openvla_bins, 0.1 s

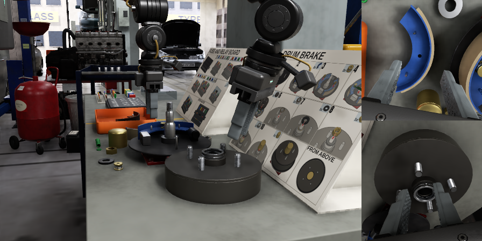R 109 18 666, -27 90 35, -50 18 -85, 32. L -85 -25 1029, 0 98 21, 25 20 -94, 54. Camera 274, 0 -98 -21

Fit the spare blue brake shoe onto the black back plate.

128 128 128 128 128 128 74 128 131 128 128 128 128 126
